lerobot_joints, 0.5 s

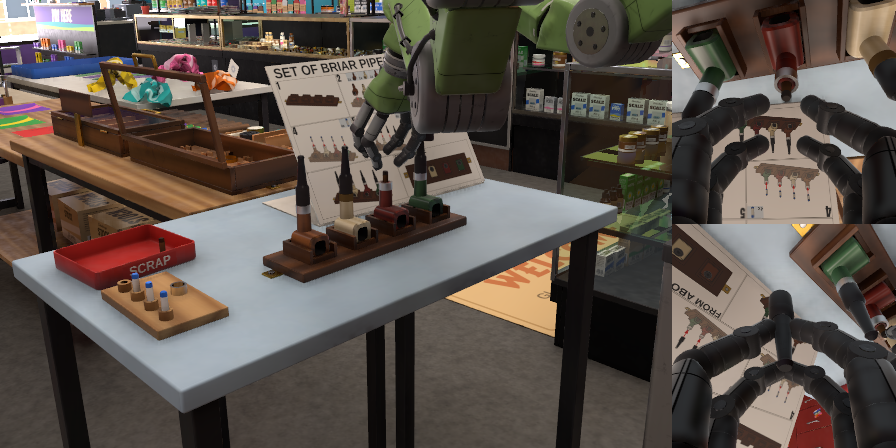R joints 12 -10 53 70 152 127 -6, 543 -220 183, 24 25 -94, -71 71 0, 6, tips 19 -12 145, 18 11 146, -18 5 145, -18 -4 144. L joints -39 3 24 83 135 111 78, 499 -87 138, 36 -8 -93, 22 97 0, 22, tips 18 20 147, 18 -19 147, -18 -20 146, -18 19 146. Torso joints 830. Base. Camera -317 713 401, 72 -61 -32, -66 -75 -3
{"right_j1.pos": 11.6, "right_j2.pos": -9.5, "right_j3.pos": 52.6, "right_j4.pos": 70.4, "right_j5.pos": 152.4, "right_j6.pos": 126.5, "right_j7.pos": -6.1, "right_grip.pos": 5, "right_thumb_x.pos": 18.8, "right_thumb_y.pos": -11.7, "right_thumb_z.pos": 145.2, "right_index_x.pos": 18.4, "right_index_y.pos": 10.6, "right_index_z.pos": 146.1, "right_middle_x.pos": -18.4, "right_middle_y.pos": 4.5, "right_middle_z.pos": 144.5, "right_ring_x.pos": -18.4, "right_ring_y.pos": -4.4, "right_ring_z.pos": 144.5, "left_j1.pos": -38.8, "left_j2.pos": 3.2, "left_j3.pos": 24.4, "left_j4.pos": 83.5, "left_j5.pos": 134.6, "left_j6.pos": 111.0, "left_j7.pos": 78.0, "left_grip.pos": 18, "left_thumb_x.pos": 18.4, "left_thumb_y.pos": 19.6, "left_thumb_z.pos": 146.5, "left_index_x.pos": 18.4, "left_index_y.pos": -18.8, "left_index_z.pos": 146.5, "left_middle_x.pos": -18.4, "left_middle_y.pos": -19.7, "left_middle_z.pos": 146.4, "left_ring_x.pos": -18.4, "left_ring_y.pos": 18.8, "left_ring_z.pos": 146.5, "t1.pos": 830.0, "forward.pos": 0.0, "left.pos": 0.0, "turn_left.pos": 0.0}

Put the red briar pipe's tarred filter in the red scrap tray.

{"right_j1.pos": 12.5, "right_j2.pos": -9.1, "right_j3.pos": 52.6, "right_j4.pos": 69.8, "right_j5.pos": 152.0, "right_j6.pos": 126.8, "right_j7.pos": -7.2, "right_grip.pos": 0, "right_thumb_x.pos": 18.7, "right_thumb_y.pos": 20.5, "right_thumb_z.pos": 124.9, "right_index_x.pos": 18.4, "right_index_y.pos": -35.3, "right_index_z.pos": 109.3, "right_middle_x.pos": -18.4, "right_middle_y.pos": -36.3, "right_middle_z.pos": 109.8, "right_ring_x.pos": -18.4, "right_ring_y.pos": 36.3, "right_ring_z.pos": 109.8, "left_j1.pos": -38.3, "left_j2.pos": 5.2, "left_j3.pos": 24.1, "left_j4.pos": 81.3, "left_j5.pos": 134.5, "left_j6.pos": 111.6, "left_j7.pos": 78.1, "left_grip.pos": 18, "left_thumb_x.pos": 18.3, "left_thumb_y.pos": 20.2, "left_thumb_z.pos": 146.6, "left_index_x.pos": 18.4, "left_index_y.pos": -18.9, "left_index_z.pos": 146.5, "left_middle_x.pos": -18.4, "left_middle_y.pos": -19.3, "left_middle_z.pos": 146.3, "left_ring_x.pos": -18.4, "left_ring_y.pos": 18.7, "left_ring_z.pos": 146.5, "t1.pos": 830.0, "forward.pos": 0.2, "left.pos": 0.0, "turn_left.pos": 0.0}
